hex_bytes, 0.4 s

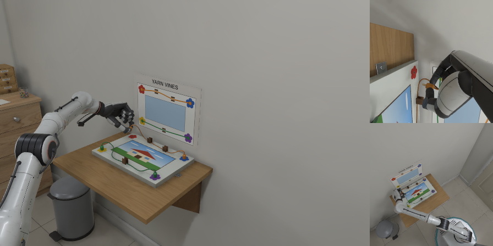R -245 604 1305, 76 65 -8, 16 -6 99, 3, tips 26 48 155, 26 81 157, 9 64 90, -14 61 80, -31 59 72. Base. Camera 690, 2 39 92, 100 -4 0

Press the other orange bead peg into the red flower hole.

90C9778BF7126CD6F8FFF800800800800800800800800800800800800800800800800800800
